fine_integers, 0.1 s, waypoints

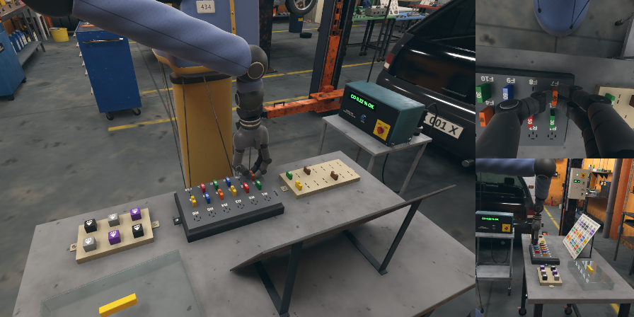R 620 -74 70, 0 7 -100, 0 100 7, 2, tips 0 -13 175, 15 12 177, -15 11 178. Base. Camera 1257 -403 620, -75 33 -57, 40 92 0
62041,-7421,6988,41,-31372,-1027,177,0,-1289,17532,1517,1168,17719,-1517,1106,17760,0,0,0

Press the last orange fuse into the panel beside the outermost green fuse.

62123,-7452,7021,1,-31360,-1013,653,0,-1590,17593,1517,1452,17769,-1517,1386,17809,-12,29,0
